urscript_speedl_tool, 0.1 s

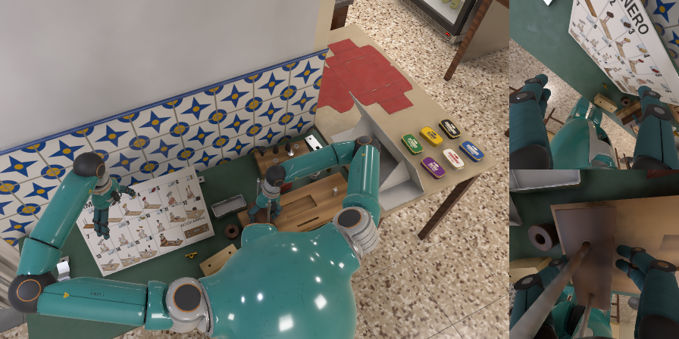R 18 1269 669, -18 97 -14, 89 23 40, 64, tips 0 -41 145, 12 40 146, -12 40 146. L -412 993 540, -1 100 0, 39 0 92, 126, tips 0 75 145, 12 -74 147, -12 -74 147. Base. Camera 1336, -1 82 57, 100 1 0

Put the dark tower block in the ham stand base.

speedl(in_tool([0.000, 0.000, 0.000, 0.00, 0.00, 0.00]), a=5) # right
rq_move(117) # right
set_thumb([0.000, 0.000, 0.000]) # right
set_index([0.000, 0.000, 0.000]) # right
set_middle([0.000, 0.000, 0.000]) # right
speedl(in_tool([0.000, 0.000, 0.000, 0.00, 0.00, 0.00]), a=5) # left
rq_move(0) # left
set_thumb([0.000, 0.000, 0.000]) # left
set_index([0.000, 0.000, 0.000]) # left
set_middle([0.000, 0.000, 0.000]) # left
set_base([0.000, 0.000, 0.00])
